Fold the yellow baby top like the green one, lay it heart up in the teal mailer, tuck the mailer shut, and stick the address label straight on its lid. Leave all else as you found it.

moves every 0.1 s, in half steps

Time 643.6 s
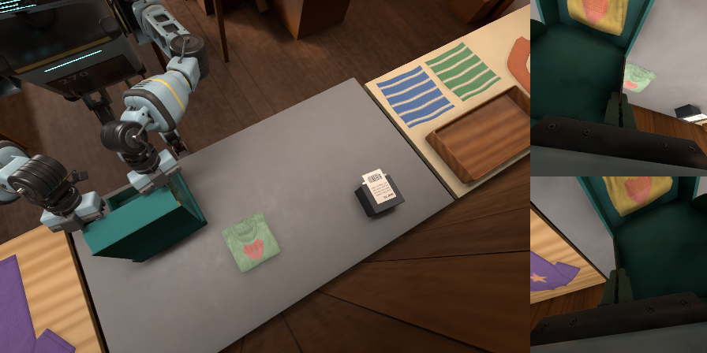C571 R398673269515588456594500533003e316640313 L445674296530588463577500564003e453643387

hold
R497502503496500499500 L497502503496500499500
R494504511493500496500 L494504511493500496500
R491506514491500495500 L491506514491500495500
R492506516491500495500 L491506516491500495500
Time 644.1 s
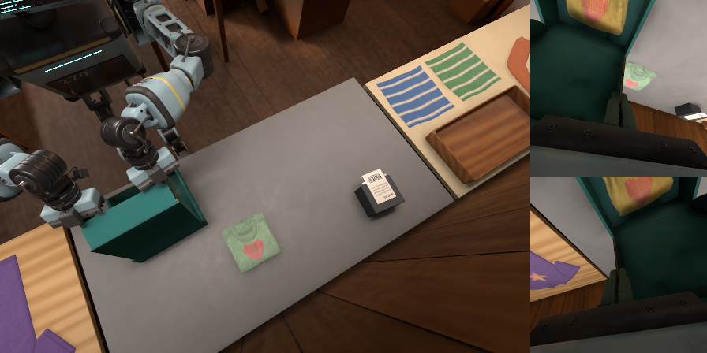C571 R396674271518585451594500533003e313640311 L444675297533585459577501564003e456644389

R492506518489500494500 L490508518489500494500
R492506518490500492500 L490508518489500494500
R489508520490500492500 L490510518489500494500
R489508520489500494500 L489510520489500494500
R491508522487500494500 L489512520487500494500
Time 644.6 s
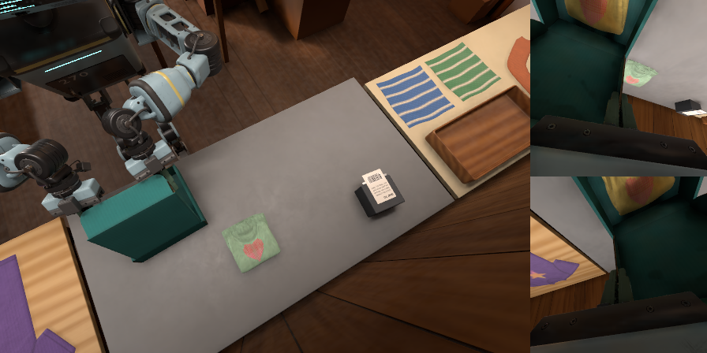C571 R394676276522578442594497533003e305642310 L441677302538578450577503563003e461646394

R491510522488500492500 L489514520487500496500
R491512522488498492500e478500497 L487514521487500496500
R489512522488498492500 L487516521487500494500
R491512522486500491500 L487516521487502494500
R491514522486500491500 L487518519485502493500e514508515
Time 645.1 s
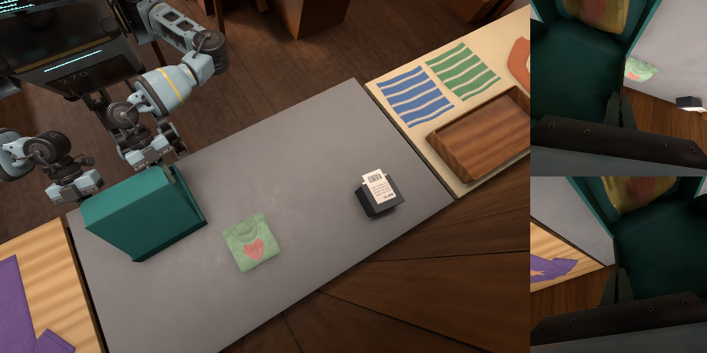C571 R391679281528568432594495533003e299643309 L438680308543567440578505563003e465649398

R491514520488500492500 L487520519485500493500
R491516520488498492500 L487520519487500494500
R491518520486498491500 L488520517487502494500
R491518520486500491500 L488522517487502496500
R492518518488500492500 L489522515487500496500
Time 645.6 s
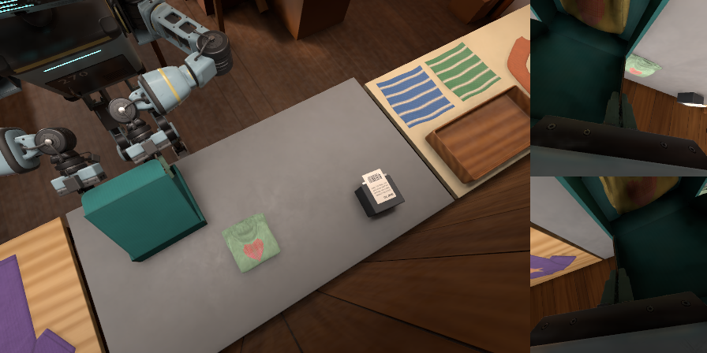C571 R388684286532556423594492534003e296648308 L436685313548555432578508562003e468653401

R492518518487498494500 L489522515487500494500
R492518516487498494500 L491522516489502494500
R494518517488498492500 L491522514489502494500
R495518515490498492500e501512498 L492522512489500496500e498514499
R495520515489498494500 L492522512489500496500e502512501
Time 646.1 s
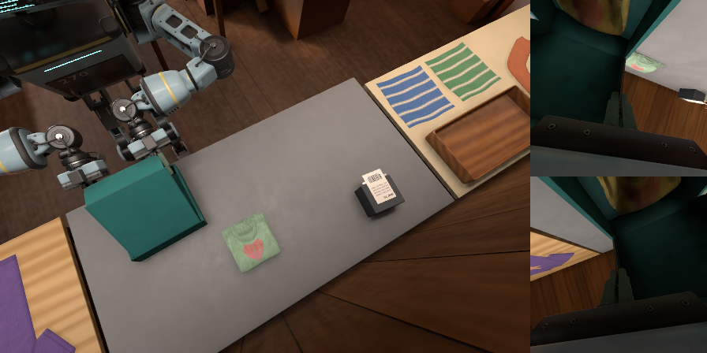C571 R385689290536543417593490535003e295652307 L433689317552542426579510561003e468657401

R496518513489500494500 L492522510489502494500
R496518511490500492500 L492522510491502495500
R497516509490498492500 L493520508491500497500
R497516509491498495500 L493520508491500497500
R497514509493498496500 L494518506492502497500
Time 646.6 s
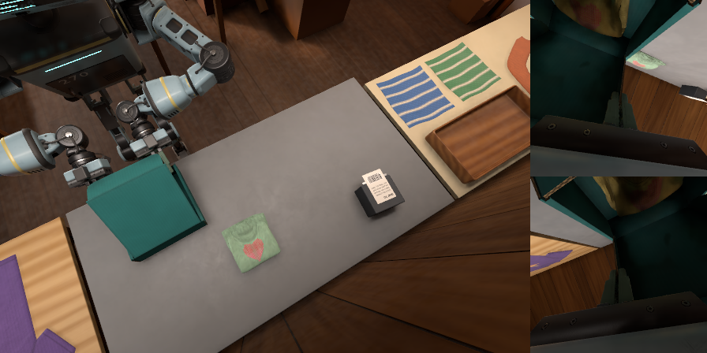C571 R384693293538533413592489536003e296657307 L432694320554531422579512560003e468662401

R499512508493498496500 L494516504494502498500
R500508506 L497510503
hold
hold
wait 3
R502504501499498497500e502498501 L497508501498502499500
